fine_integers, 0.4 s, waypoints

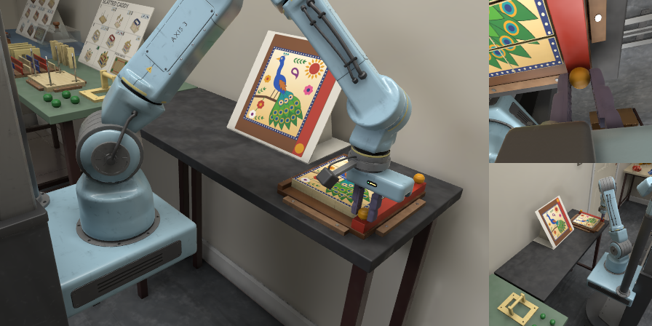R 343 -378 50, 0 -1 -100, 1 -100 1, 21. Base. Camera -249 -681 443, 63 64 -45, 73 -68 4
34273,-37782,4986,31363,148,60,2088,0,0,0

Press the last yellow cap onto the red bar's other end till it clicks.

34276,-37719,4183,31426,140,32,0,1,21,0
